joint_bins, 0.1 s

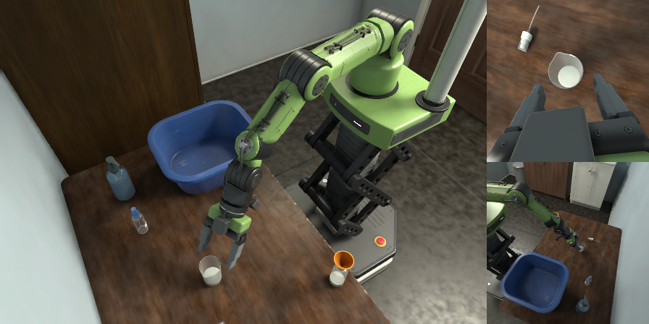R joints -14 78 -4 63 -12 3 -8, 635 181 79, 53 27 -80, 45 -89 0, 75. Torso joints 282. Camera 760 596 925, -30 -58 -76, -87 49 -3

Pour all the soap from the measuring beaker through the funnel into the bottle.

129 138 129 111 128 133 129 193 128
